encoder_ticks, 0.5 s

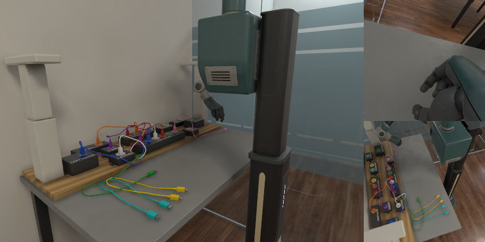R joints 80 73 -109 91 100 -98 -138, 324 -440 104, -9 -23 -97, -93 37 0, 12, tips 15 28 124, 15 66 126, 7 43 74, -10 40 66, -21 39 60. Torso joints 753. Base. Camera -286 701 402, 60 -77 -23, -79 -61 -1
2958,2884,803,3079,3186,932,483,12,15,28,124,15,66,126,7,43,74,-10,40,66,-21,39,60,753,0,0,2048

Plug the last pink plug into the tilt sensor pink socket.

2951,2797,739,2909,3000,919,321,11,14,29,124,15,66,126,7,43,74,-10,41,66,-21,39,59,753,0,0,2048
